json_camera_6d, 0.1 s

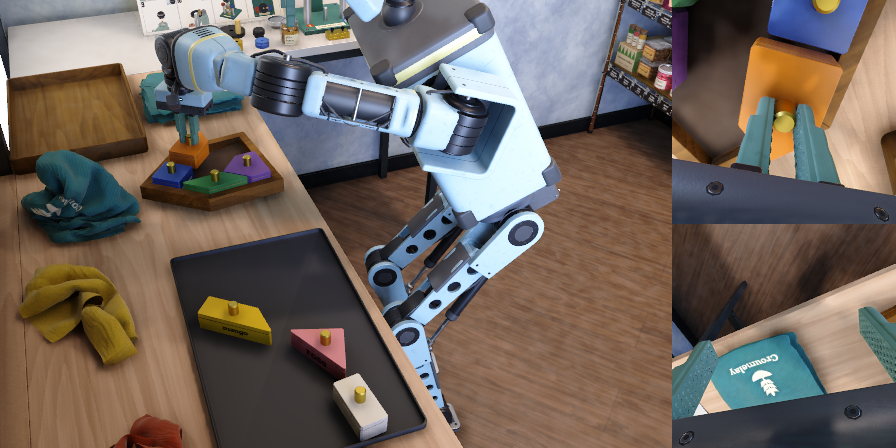R -115 -506 1728, -1 79 61, 17 60 -78, 110. L -322 -190 1592, -1 79 61, -96 -17 21, 16. Base. Camera 909, 1 -79 -61
{"right": {"position": [-0.115, -0.506, 1.728], "rotation": [0.986, -0.095, 0.137, 0.166, 0.600, -0.783], "gripper": 0.110}, "left": {"position": [-0.322, -0.190, 1.592], "rotation": [-0.268, 0.585, -0.766, -0.963, -0.171, 0.206], "gripper": 0.016}, "base": [0.000, 0.000, 0.000]}

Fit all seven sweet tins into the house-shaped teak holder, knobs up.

{"right": {"position": [-0.115, -0.506, 1.728], "rotation": [0.986, -0.095, 0.137, 0.166, 0.600, -0.783], "gripper": 0.110}, "left": {"position": [-0.322, -0.186, 1.595], "rotation": [-0.268, 0.585, -0.766, -0.963, -0.172, 0.206], "gripper": 0.013}, "base": [0.000, 0.000, 0.000]}
